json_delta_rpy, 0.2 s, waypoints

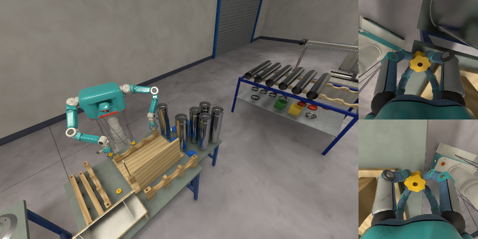R 458 -118 198, 0 0 -100, -87 49 0, 37, tips 0 -29 123, 21 0 121, 0 22 121, -30 0 123. L 307 429 182, 0 -1 -100, 25 97 -1, 38, tips 0 27 123, 23 0 121, 0 -24 122, -29 0 123. Base. Camera 1700 130 1464, -70 33 -64, 46 89 -4

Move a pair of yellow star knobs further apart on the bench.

{"right": {"position": {"x": 3.5, "y": -15.3, "z": -17.4}, "rotation": {"roll": -0.1, "pitch": 0.0, "yaw": 0.0}, "grip": 0.18, "thumb": {"thumb_x": 0.0, "thumb_y": 28.3, "thumb_z": -14.8}, "index": {"index_x": -28.1, "index_y": 1.0, "index_z": -16.1}, "middle": {"middle_x": 0.0, "middle_y": -29.1, "middle_z": -17.1}, "ring": {"ring_x": 38.9, "ring_y": 1.0, "ring_z": -23.0}}, "left": {"position": {"x": 0.0, "y": -0.8, "z": -9.3}, "grip": 0.18, "thumb": {"thumb_x": 0.0, "thumb_y": -28.8, "thumb_z": -14.9}, "index": {"index_x": -28.0, "index_y": 3.0, "index_z": -16.0}, "middle": {"middle_x": -4.0, "middle_y": 30.0, "middle_z": -17.0}, "ring": {"ring_x": 38.9, "ring_y": 3.0, "ring_z": -24.0}}, "base": {"forward": -0.1, "left": 0.0, "turn_left": 0.0}}
